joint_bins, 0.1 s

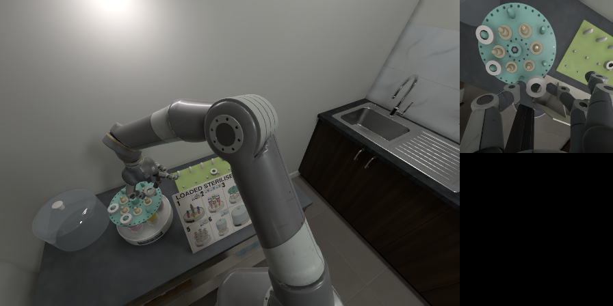R joints -26 35 34 91 -42 65 91, 453 472 281, 7 7 -100, 74 -67 1, 38, tips 0 -32 176, 30 100 174, 0 29 178, -30 109 170. Torso joints 853. Base. Camera 21 155 906, 71 -1 -70, -2 -100 0

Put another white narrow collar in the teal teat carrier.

125 128 129 131 128 124 130 39 128 128 128 128 128 128 128 128 128 128 128 128 128 128 128 128
